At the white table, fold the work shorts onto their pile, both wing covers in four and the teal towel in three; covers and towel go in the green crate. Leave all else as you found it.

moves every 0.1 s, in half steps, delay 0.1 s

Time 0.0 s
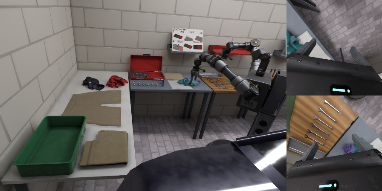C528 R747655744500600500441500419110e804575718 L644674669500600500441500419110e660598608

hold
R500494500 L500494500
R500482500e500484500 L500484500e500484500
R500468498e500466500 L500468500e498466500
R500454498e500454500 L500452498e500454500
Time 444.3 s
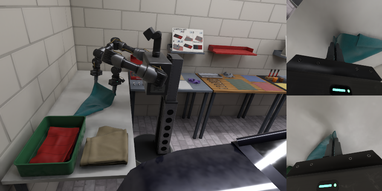C528 R387684642491599491569513572004e431594692 L441684591491599491432487428004e442589544

R492436474492514508500 L470436452492514508500e524422470
R494434472492514508500 L470434452492514508500e524436468
R494434472492514508500 L466434452492514508500e522444464
R494434472492514508500 L466434450492514508500e526444464
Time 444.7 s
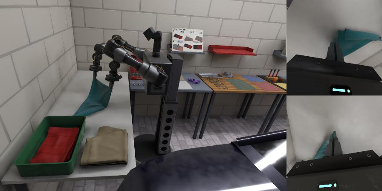C528 R386670636484598487574521564004e433587692 L435670580484598487426480436004e447574537

R496434474494514510500 L466434452492514510500e536432470
R500434476494514510500 L466434454492514510500e542432474
R500430476494516512500 L464430456492516512500e540440468
R500432476494518512500 L462432456494516512500e534454460
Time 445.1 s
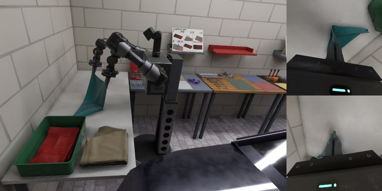C528 R385656631476596484579529555004e435580692 L428656570476596484421471445004e454561530

R498434476494518510500 L462434454494518512500e532460460
R498434476494516510500 L460434454492518512500e532462460
R500434476494516512500 L460434456492516512500e532466462
R500432476494518512500 L460432458494516512500e534468460
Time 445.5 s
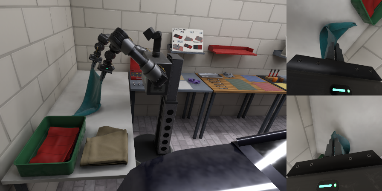C528 R385642626467593484582537543004e438573691 L419642560466593483418462457004e461552521

R500432476494518512500 L462432458494518512500
R500432474496516512500e522448474 L460432458494518512500
R502432474496518512500e528440470 L460432458494516514500
R502432472494518512500e526446468 L460430458494516514500
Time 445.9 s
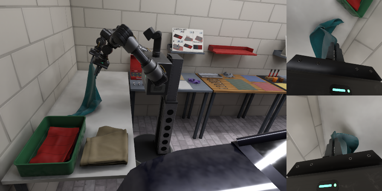C528 R385628621457589485583546531004e442564686 L411627551457589484417454469004e468546513

R502432470496518512500e526452464 L460432458496518514500
R502432470498518514500e532444454 L460434460496520514500
R504432468498520514500e534444448 L458434458498520514500
R508432466498520514500e538444444 L460432458498520514500
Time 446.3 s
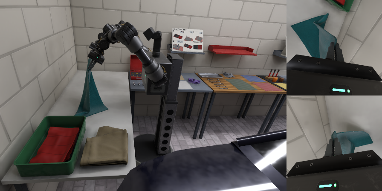C528 R386613615447584489582554519004e448553678 L403613543447584488418446482004e475542504

R510434466500520514500e540448440 L460432458498518514500e518504452
R508434466500518514500e538454438 L460432462498518514500e516506456
R508432464498518514500e540458436 L458432462498520514500e518502460
R510432464498520512500e548458432 L458432464498520514500e520500466
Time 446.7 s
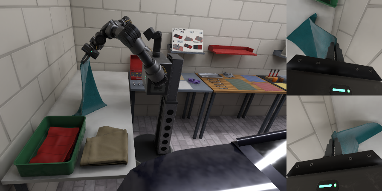C528 R388599607438578496578562507004e456542666 L394599534439579495422438493004e480542495

R510430466498520514500e548462430 L458430464498520514500e518502472
R510428466500520514500e544472432 L460430466500518514500e516502478
R508428468500520514500e544476428 L460428470500518516500
R506430470500518516500e552476424 L462430474500518516500
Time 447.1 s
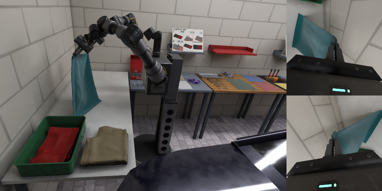C528 R390584600431572505572569496004e466534652 L385584526431573504427431504004e483542489

R504438474502516514500e548482432 L468438480502516514500
R506448478502512512500e534492442 L474446486502512512500
R504462486502510510500e522498460 L480460490502510510500
R502472492500506508500e516500470 L484472494500508508500
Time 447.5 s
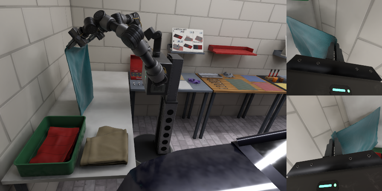C528 R391572594426566513565575489004e476531638 L379572521426566512435425511004e484542487

R500486496500504504500 L492484498
L498494500
hold
hold
